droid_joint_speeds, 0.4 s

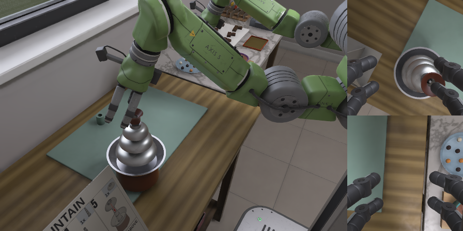R joints -9 -9 87 37 143 114 -127, 604 -118 231, 35 5 -94, 15 -99 0, 60, tips 18 -38 147, 18 38 146, -18 38 146, -18 -38 146. L joints 31 -16 96 48 53 -137 141, 493 442 320, 32 17 -93, 49 -87 1, 70, tips 18 43 147, 18 -43 147, -18 -43 147, -18 43 147. Torso joints 819. Base. Camera 106 842 765, 40 -65 -64, -83 -55 5

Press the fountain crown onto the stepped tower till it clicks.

[0.00, -0.01, 0.01, 0.01, 0.00, 0.00, 0.00, 0.52, 0.000, 0.000, 0.000, 0.000, 0.000, 0.000, 0.000, 0.000, 0.000, 0.000, 0.000, 0.000, 0.09, 0.20, -0.07, -0.17, -0.05, 0.03, 0.01, 0.45, 0.000, 0.000, 0.000, 0.000, 0.000, 0.000, 0.000, 0.000, 0.000, 0.000, 0.000, 0.000, 0.000, 0.000, 0.000, 0.000]
